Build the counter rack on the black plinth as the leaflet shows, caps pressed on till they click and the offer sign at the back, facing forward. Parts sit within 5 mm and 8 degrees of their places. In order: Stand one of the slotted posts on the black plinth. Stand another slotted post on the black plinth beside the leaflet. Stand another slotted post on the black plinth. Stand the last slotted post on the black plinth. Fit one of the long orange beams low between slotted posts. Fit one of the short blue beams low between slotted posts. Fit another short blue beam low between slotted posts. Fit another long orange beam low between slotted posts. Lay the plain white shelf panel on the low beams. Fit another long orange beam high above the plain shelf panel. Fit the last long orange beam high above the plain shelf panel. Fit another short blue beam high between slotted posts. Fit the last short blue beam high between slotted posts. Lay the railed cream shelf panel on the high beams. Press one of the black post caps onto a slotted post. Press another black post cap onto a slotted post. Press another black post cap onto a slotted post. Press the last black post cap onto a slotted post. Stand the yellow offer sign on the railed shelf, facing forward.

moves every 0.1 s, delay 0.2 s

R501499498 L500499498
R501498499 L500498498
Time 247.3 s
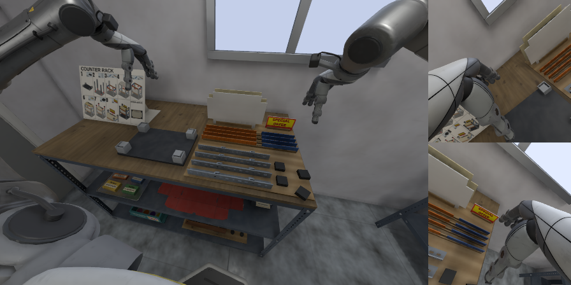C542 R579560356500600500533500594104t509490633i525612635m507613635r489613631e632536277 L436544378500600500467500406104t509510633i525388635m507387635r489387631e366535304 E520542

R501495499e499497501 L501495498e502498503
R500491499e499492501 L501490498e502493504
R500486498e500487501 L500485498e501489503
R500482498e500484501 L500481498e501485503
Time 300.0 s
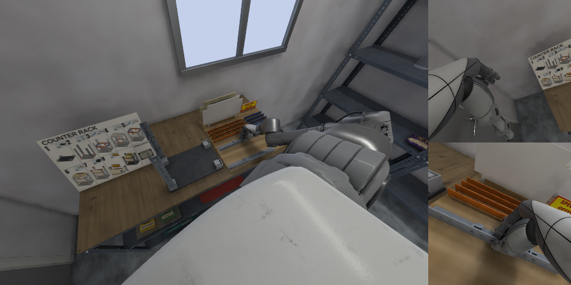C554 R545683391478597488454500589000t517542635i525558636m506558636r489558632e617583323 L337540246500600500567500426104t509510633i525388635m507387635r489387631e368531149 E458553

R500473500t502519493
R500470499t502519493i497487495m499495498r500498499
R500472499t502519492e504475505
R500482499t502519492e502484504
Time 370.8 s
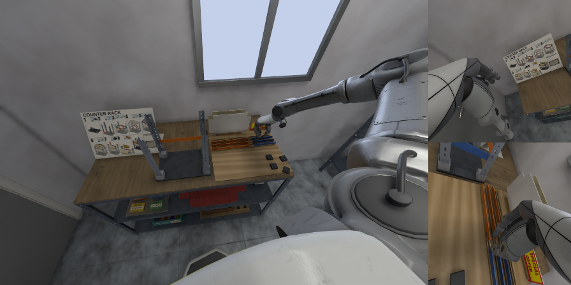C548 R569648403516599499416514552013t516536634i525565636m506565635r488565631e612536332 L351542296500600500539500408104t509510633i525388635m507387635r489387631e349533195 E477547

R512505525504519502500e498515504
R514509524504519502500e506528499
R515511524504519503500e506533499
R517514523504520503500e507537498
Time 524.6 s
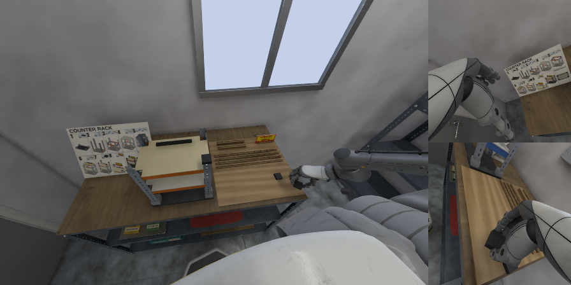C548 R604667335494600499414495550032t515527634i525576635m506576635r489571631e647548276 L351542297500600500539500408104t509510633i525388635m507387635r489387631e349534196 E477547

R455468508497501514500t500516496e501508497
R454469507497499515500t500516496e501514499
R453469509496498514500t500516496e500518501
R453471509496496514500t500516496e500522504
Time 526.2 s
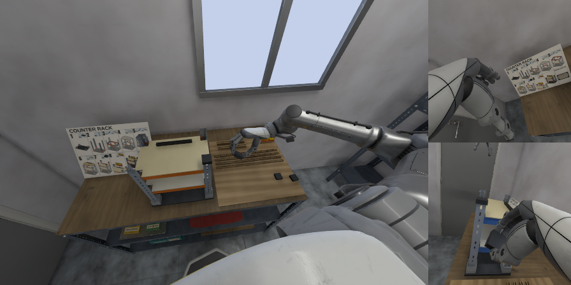C548 R523619345456582464410460520032t515527634i525576635m506576635r489571631e633572306 L351542297500600500539500408104t509510633i525388635m507387635r489387631e349533195 E477547

R445474497508489492500t500516496e457498549
R445475495510491492500t500516496e454494547
R444476494511493492500t500516496
R444477492511495492500t500516496
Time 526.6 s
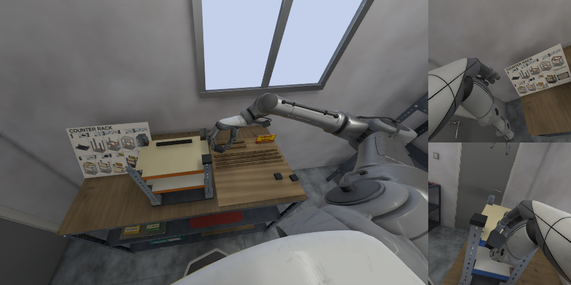C548 R501610345470588464405468500032t515527634i525576635m506576635r489571631e618574325 L351542297500600500539500408104t509510633i525388635m507387635r489387631e349533195 E477547

R444477491512497492500t500516496
R445479489512498492500t500516496
R444480487512499493500t500516496m500493498
R444482486512500494500t500516496
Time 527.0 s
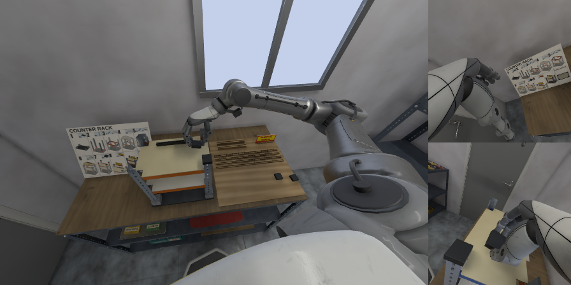C548 R479601343485596476403481488032t515527634i525576635m506576635r489571631e596571342 L351542296500600500539500408104t509510633i525388635m507387635r489387631e350533195 E477547

R444484484512500495500t500516496
R445486483511501496500t500516496
R446488482509501497500t500516496
R447490481506501498500t500516496
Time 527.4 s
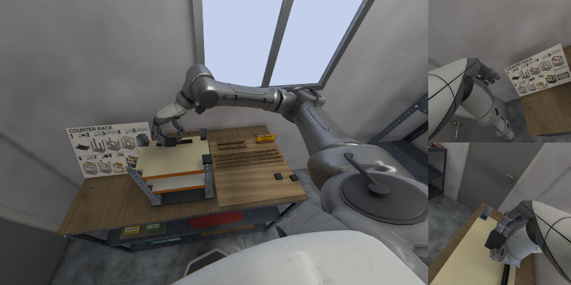C548 R457594338495599491401494485032t515527634i525575635m507576635r489571631e569566353 L351542296500600500539500408104t509510633i525388635m507387635r489387631e350533195 E477547

R449493480t500516496
R456498481t500516496
R466504484t500516496
R479511489t500516496
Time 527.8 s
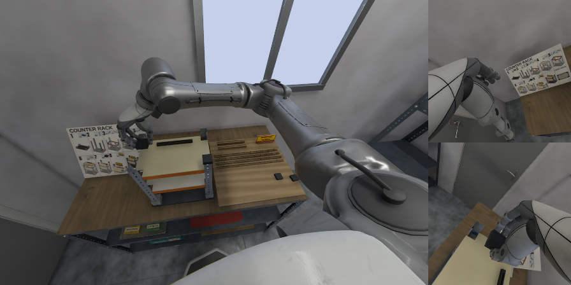C548 R435590331499600500401499486032t515527634i525575635m507576635r489571631e544562355 L351542296500600500539500408104t509510633i525388635m507387635r489387631e350533195 E477547

R492517495t500516496
R500516499t500516496
R502509500t500516496
Rt500516496
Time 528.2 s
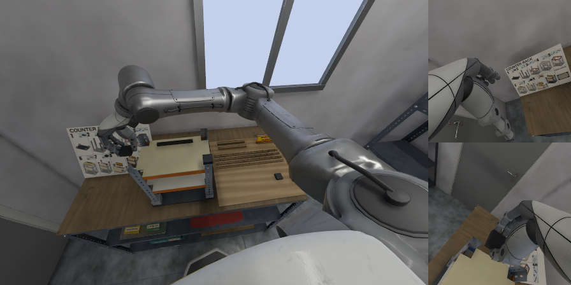C548 R425594326499600500401499486032t515527634i525575635m507576635r489571631e533564354 L351542296500600500539500408104t509510633i525388635m507387635r489387631e351533195 E477547

Rt500516496
Rt500516496
R503502495t500516496
R505506488t500516496
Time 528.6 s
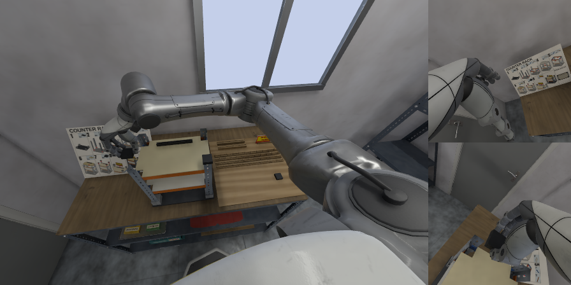C548 R424596326498600500401498486032t515527634i525575635m507576635r489571631e533566353 L351542296500600500539500408104t509510633i525388635m507387635r489387631e350533195 E477547

R506510484t500516496
R505512484501501500500t500516496
R504513488t500516496
R503513493t500516496
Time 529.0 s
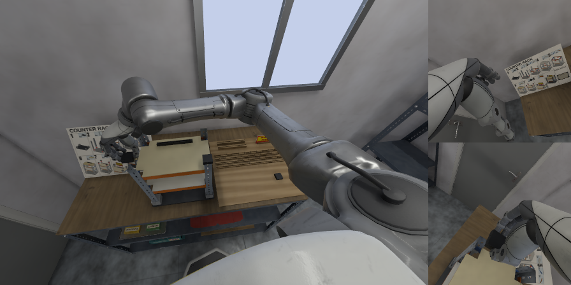C548 R425598324498600500401498486032t515527634i525575635m507576635r489571631e534569353 L351542296500600500539500408104t509510633i525388635m507387635r489387631e350533195 E477547

R502510497t500516496
R502505499t500516496
Rt500516496
Rt500516496
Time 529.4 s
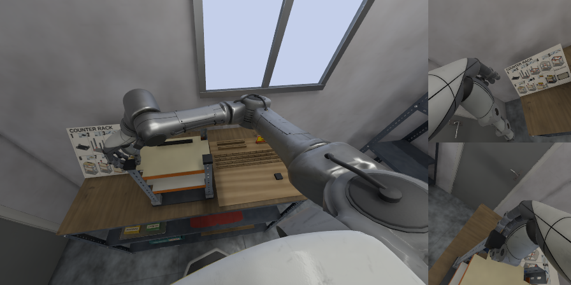C548 R426604320498600501401499487032t515527634i525575635m507576635r489571631e534573352 L351542296500600500539500408104t509510633i525388635m507387635r489387631e350533195 E477547

Rt500516496
Rt500516496
Rt500516496
R502499500t500516496
Rt500516496
Rt500516496
Rt500516496
Rt500516496
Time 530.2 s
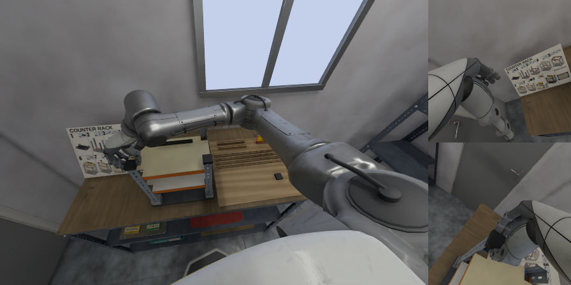C548 R426604320498600501401499487032t515527634i525575635m507576635r489571631e534573352 L351542296500600500539500408104t509510633i525388635m507387635r489387631e350533195 E477547

Rt500516496
R502501500500500501500t500516496
R501503500t500516496
R501505499t500516496
R501506499t500516496
R502506499t500516496
R502506499t500516496
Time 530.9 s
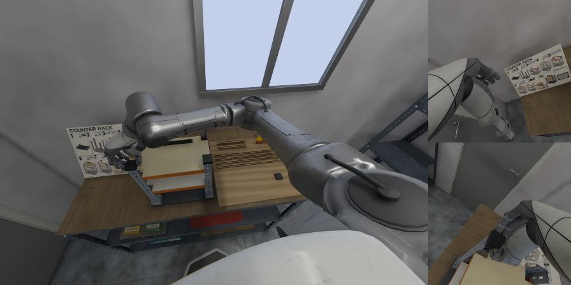C548 R426606320498600501401498487032t515527634i525575635m507576635r489571631e534574352 L351542296500600500539500408104t509510633i525388635m507387635r489387631e350533195 E477547

R502505499t500516496
R501504499t500516496
R501504499500499500500t500516496m500493497
Rt500516496
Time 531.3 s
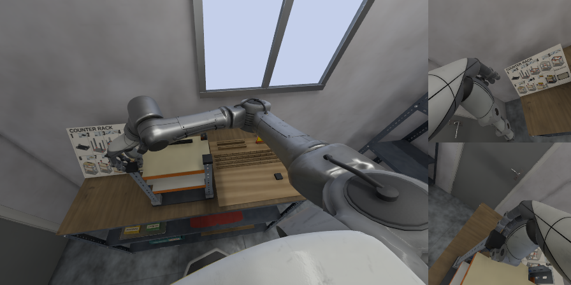C548 R426608320498600501401498487032t515527634i525575635m507576635r489571631e535576351 L351542296500600500539500408104t509510633i525388635m507387635r489387631e350533195 E477547

Rt500516496
Rt500516496
Rt500516496
R502501500t500516496
R502500500t500516496
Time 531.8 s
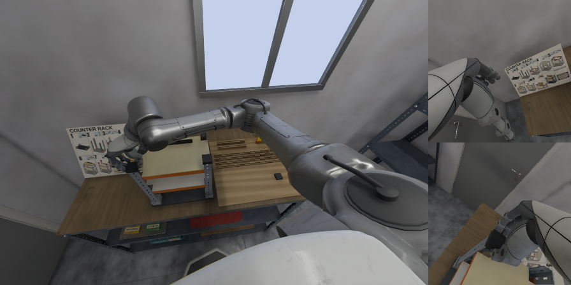C548 R426608320498600501401498486032t515527634i525575635m507575635r489571631e534576352 L351542296500600500539500408104t509510633i525388635m507387635r489387631e350533195 E477547

R502498500t500516496
R502497499t500516496
Rt500516496
Rt500516496m499493498
Rt500516496
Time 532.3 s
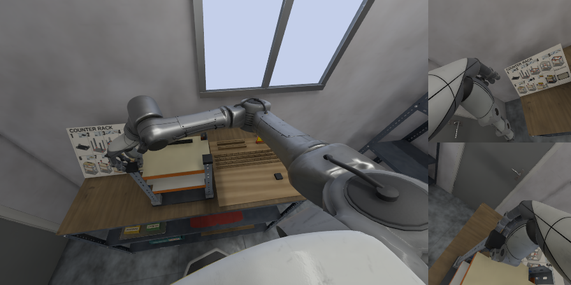C548 R426608320498600501401498486032t515527634i525575635m507576635r489571631e535575351 L351542296500600500539500408104t509510633i525388635m507387635r489387631e350533195 E477547

Rt500516496
Rt500512497i499494499m500495498
Rt500504499i500498499m500498499
Rt500499500i500501500m500501500
Rr500501500
Ri500501500m500501500r500502500
Rt500499500i500501500m500501500r500502500
Rt500497500i500503500m500503500r500504500
Rt499492500i500506500m500506500r500508500
Ri500506500m500506500r500512500
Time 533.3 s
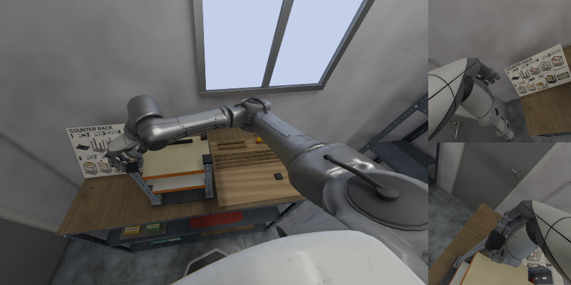C548 R426608320498600501401498486036t514525634i525578635m506578635r489572631e535575352 L351542296500600500539500408104t509510633i525388635m507387635r489387631e350533195 E477547

Rr500509500
hold
hold
R501497499i499500500
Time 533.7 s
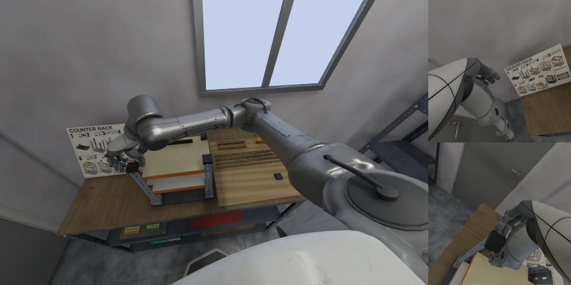C548 R426608320498600501401498486050t513518634i525584635m506584635r489584632e535575351 L351542296500600500539500408104t509510633i525388635m507387635r489387631e350533195 E477547

R501489499
R502480500
R504477501
R509479503r500499500
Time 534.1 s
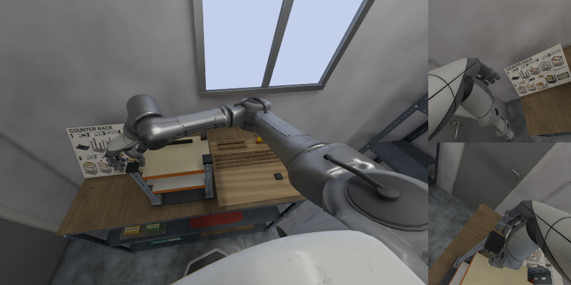C548 R426606320498600501401498486051t513517634i525584635m506584635r489585632e534574352 L351542296500600500539500408104t509510633i525388635m507387635r489387631e350533195 E477547

R519486508499500500500
R530493513
R542499519498500499500
R550500521
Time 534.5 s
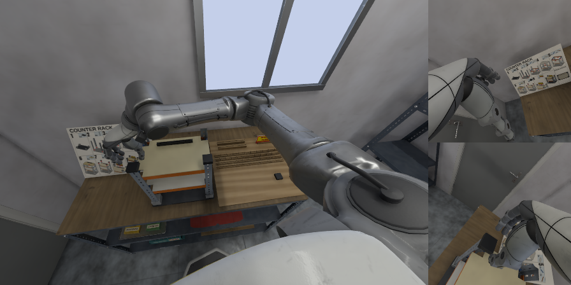C548 R429598322497600501401498486051t513517634i525584635m506584635r489585632e537569354 L351542296500600500539500408104t509510633i525388635m507387635r489387631e351533195 E477547

R554503522498499499500
R555505521498499499500
R555506520498499498500
R556507519498499498500
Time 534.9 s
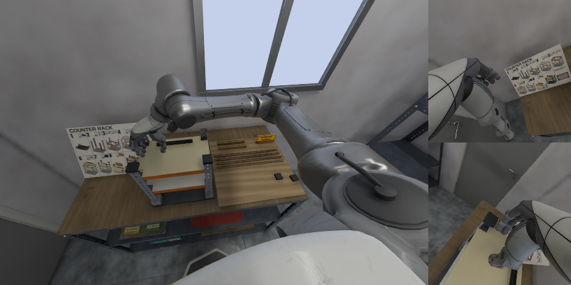C548 R448599330498600499401498485051t513517634i524584635m506584635r489585632e557569354 L351542296500600500539500408104t509510633i525388635m507387635r489387631e350533195 E477547

R556509518497499498500
R556511518497499498500
R556512517497499498500
R557513516498499498500e548486478
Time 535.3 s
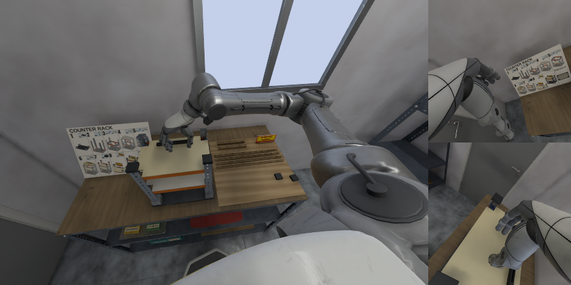C548 R470602338499600496401499484051t513517634i524584635m506584635r489584632e581567350 L351542296500600500539500408104t509510633i525388635m507387635r489387631e350533195 E477547

R556514514498499498500
R556515513498499498500
R556517512497499498500
R556518512498499498500
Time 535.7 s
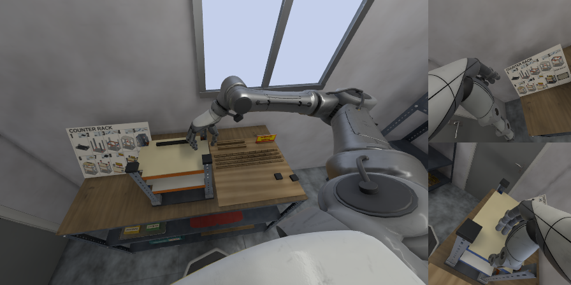C548 R492607345501600493402500483051t513517634i524584635m506584635r489584632e602562340 L351542296500600500539500408104t509510633i525388635m507387635r489387631e350533195 E477547

R556519511498498499500
R555519509
R555520508499499499500
R554521507500499499500
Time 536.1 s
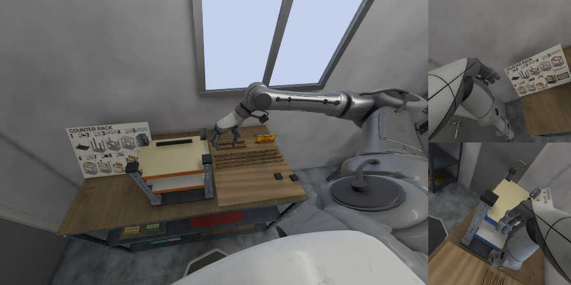C548 R514614350503599490402501481051t513517634i524584635m506584635r489584632e618556329 L351542296500600500539500408104t509510633i525388635m507387635r489387631e350533195 E477547

R554523506500498500500
R554523505501498500500
R554524504502499500500e513486481
R553525503502499500500e510486484
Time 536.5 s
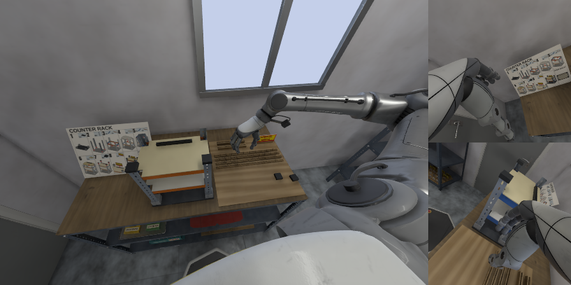C548 R536623353502599490402500479051t513517634i524584635m506584635r489584632e628551318 L351542297500600500539500408104t509510633i525388635m507387635r489387631e349533195 E477547

R552526501502499500500
R551527501502499500500
R552527500503499500500
R552528500503499500500
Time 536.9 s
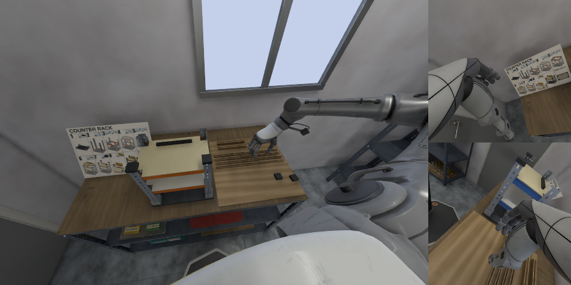C548 R558633355501600493403499477051t513517634i524584635m506584635r489584632e633545310 L351542297500600500539500408104t509510633i525388635m507387635r489387631e349533195 E477547

R551529499503499500500
R549530498502499500500
R549531498502500500500
R548532498503500500500
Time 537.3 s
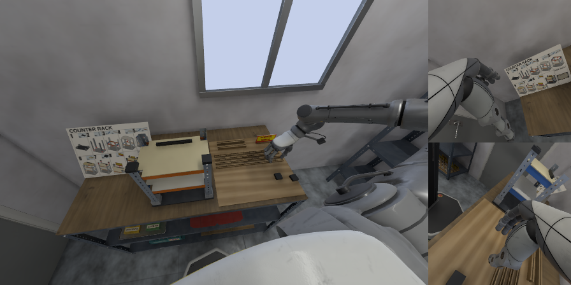C548 R579645356500600496403499476051t513517634i524584635m506584635r489584632e635544305 L351542297500600500539500408104t509510633i525388635m507387635r489387631e349533195 E477547

R547533497
R546535496
R543535496
R538534496
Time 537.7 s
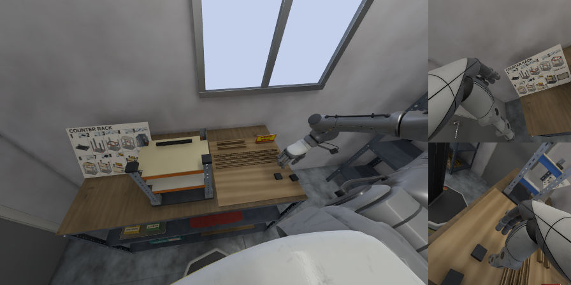C548 R598659356499600499403499476051t513517634i524584635m506584635r489584632e637551303 L351542297500600500539500408104t509510633i525388635m507387635r489387631e349533195 E477547

R528530497e496527503
R518524498e495521504
R507513499
R502504498
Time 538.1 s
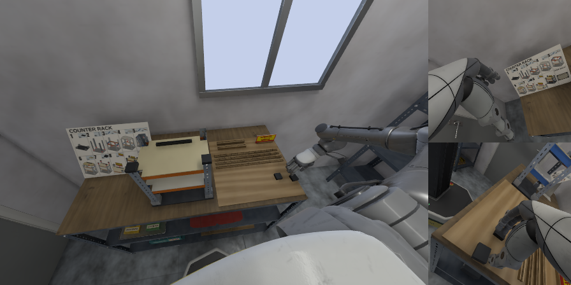C548 R614673355499600499403498476051t513517634i524584635m506584635r489584632e636563302 L351542297500600500539500408104t509510633i525388635m507387635r489387631e349533195 E477547

hold
hold
hold
hold
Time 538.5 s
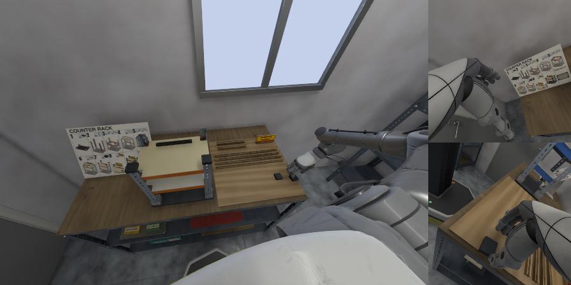C548 R616677354499600499403499476051t513517634i524584635m506584635r489584632e636567303 L351542297500600500539500408104t509510633i525388635m507387635r489387631e349533195 E477547

R499499500
R498499500
hold
hold
hold
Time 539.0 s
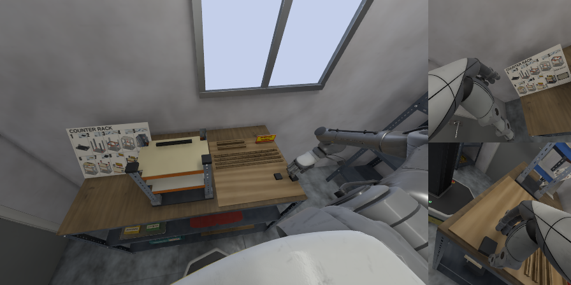C548 R616677355500600500403500476051t513517634i524584635m506584635r489584632e636566303 L351542297500600500539500408104t509510633i525388635m507387635r489387631e349533195 E477547

R500506498
R500514498501499500500
R499519498
R500518499
R500516499
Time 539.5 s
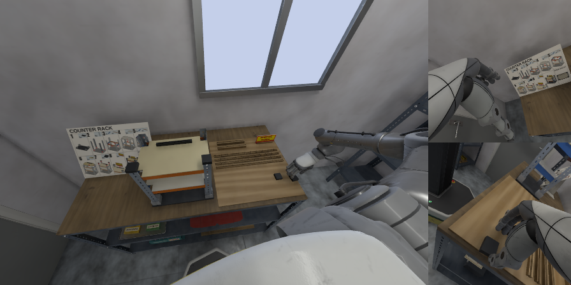C548 R616680354500600500403499475051t513517634i524584635m506584635r489584632e635569303 L351542297500600500539500408104t509510633i525388635m507387635r489387631e349533195 E477547

R499512499
R500506499
hold
R500500499
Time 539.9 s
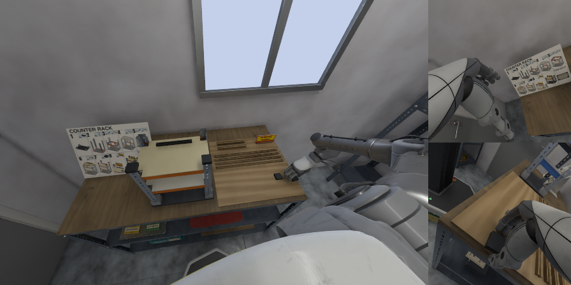C548 R615687354499600500403499475051t513517634i524584635m506584635r489584632e633576304 L351542297500600500539500408104t509510633i525388635m507387635r489387631e349533195 E477547

Rt500502500i500499500m500499500r500498500
Rt501505500i500495500m500495500r500494500
Rt501508500i500492500m500492500r500491500
Rt502510500i500489500m500490500r500495500
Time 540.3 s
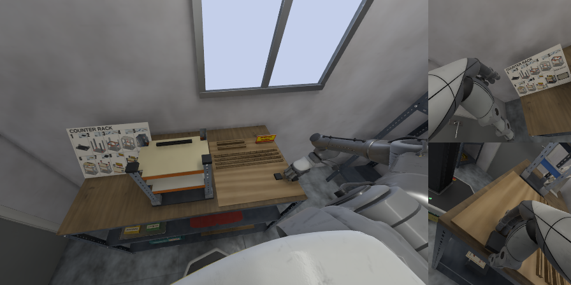C548 R615687355499600500403500475050t513518634i524584635m506584635r489583632e633576304 L351542297500600500539500408104t509510633i525388635m507387635r489387631e349533195 E477547

Rt500502500i500499500m500501500r500497500
Rt500507499i500497500m500499500r500497500
Rt501513497i500495499m500497499
Rt501517496i499491498m500494499r500497500
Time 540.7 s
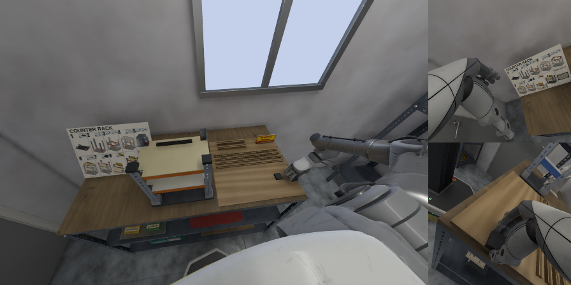C548 R615687355499600500403500475037t514525634i525578635m506578635r489576632e633576304 L351542297500600500539500408104t509510633i525388635m507387635r489387631e349533195 E477547

Rt501514497i499490498
Rt501514497i499489498m500493498r500498500
Rt501514497m500492498
R501495499t501514496m500493498
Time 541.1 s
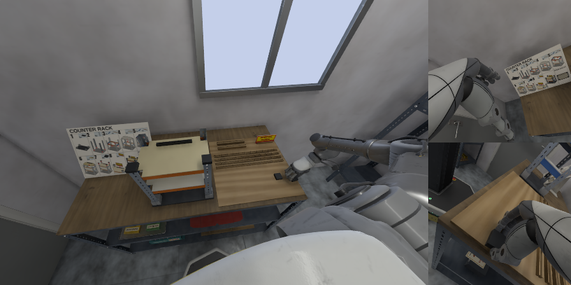C548 R615687355499600500403499475032t515529634i525577635m507577635r489573632e633576304 L351542297500600500539500408104t509510633i525388635m507387635r489387631e349533195 E477547

R501490499t501515496
R500482499t501515496
R500478499t501515496
R500475499t501515496
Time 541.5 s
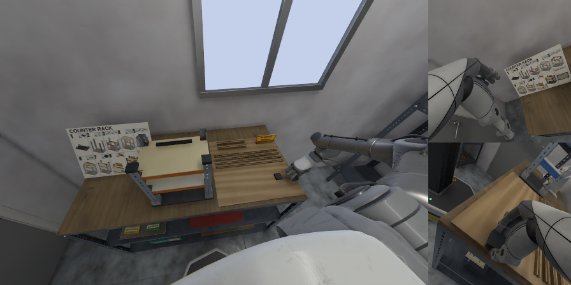C548 R616685354500600500403500475032t515528634i525576635m507577635r489571631e634574303 L351542297500600500539500408104t509510633i525388635m507387635r489387631e349533195 E477547

R500477499t501515496e503481502
R500485499t501515496
Rt501515496
Rt500515496
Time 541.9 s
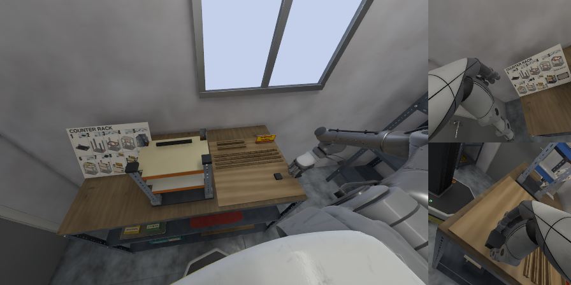C548 R616676355500600501403500475032t515528634i525576635m507577635r489571631e636566303 L351542297500600500539500408104t509510633i525388635m507387635r489387631e349533195 E477547

Rt500515496
Rt500515496
Rt500515496
R500499498t500515496
Rt500515496
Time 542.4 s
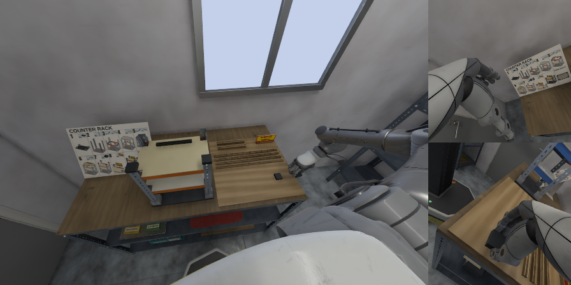C548 R616675355500600500403500475032t515528634i525576635m507577635r489571631e636565303 L351542297500600500539500408104t509510633i525388635m507387635r489387631e349533195 E477547

R500499498t500515496
Rt500515496
Rt500515496
Rt500515496
R494495500t500515496
R485489502t500515496
R472481504t500515496
R462475505t500515496
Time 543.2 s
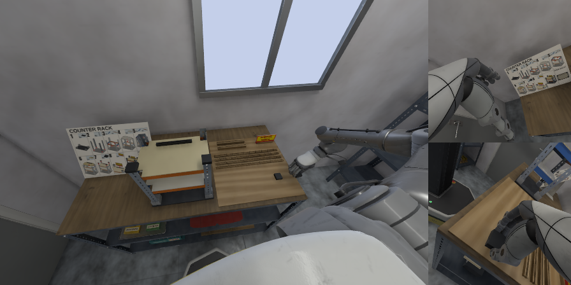C548 R616675354500600500403500475032t515528634i525576635m507577635r489571631e636564303 L351542297500600500539500408104t509510633i525388635m507387635r489387631e349533195 E477547

R454471506500501501500t500515496
R451469507t500515496
R450469507499501501500t500515496
R450468508t500515496
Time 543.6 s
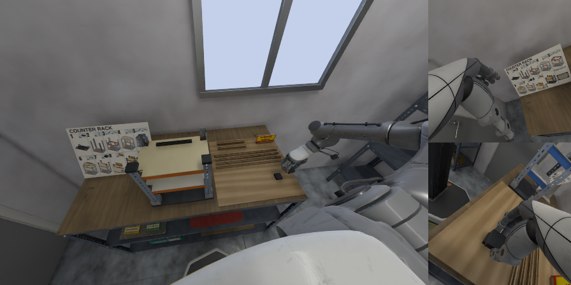C548 R601666357500600500403500475032t515528634i525576635m507577635r489571631e636557304 L351542297500600500539500408104t509510633i525388635m507387635r489387631e349533195 E477547

R450469508500501501500t500515496
R451469508t500515496e493492512
R451469507500502502500t500515496
R450468507t500515496
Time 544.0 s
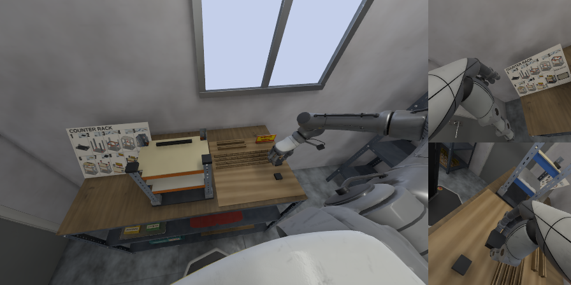C548 R583655360500600499403500476032t515528634i525576635m507577635r489571631e635552307 L351542297500600500539500408104t509510633i525388635m507387635r489387631e349533195 E477547

R451469507t500515496
R451468508500501501500t500515496
R451468507t500515496
R451468507500502501500t500515496
